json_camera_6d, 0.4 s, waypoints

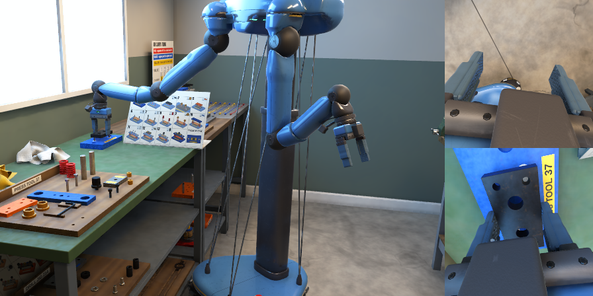R -609 -80 2159, -2 97 24, 97 7 -22, 58. L 443 42 1413, 24 97 -6, -76 15 -64, 94. Base. Camera 1376, 2 -97 -24
{"right": {"position": [-0.609, -0.080, 2.159], "rotation": [0.230, -0.233, 0.945, 0.973, 0.073, -0.219], "gripper": 0.058}, "left": {"position": [0.443, 0.042, 1.413], "rotation": [0.608, -0.203, -0.768, -0.756, 0.150, -0.638], "gripper": 0.094}, "base": [0.000, 0.000, 0.000]}

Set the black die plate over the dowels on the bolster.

{"right": {"position": [-0.609, -0.065, 2.163], "rotation": [0.230, -0.233, 0.945, 0.973, 0.075, -0.218], "gripper": 0.048}, "left": {"position": [0.444, 0.042, 1.413], "rotation": [0.608, -0.203, -0.768, -0.756, 0.149, -0.638], "gripper": 0.094}, "base": [0.000, 0.000, 0.000]}
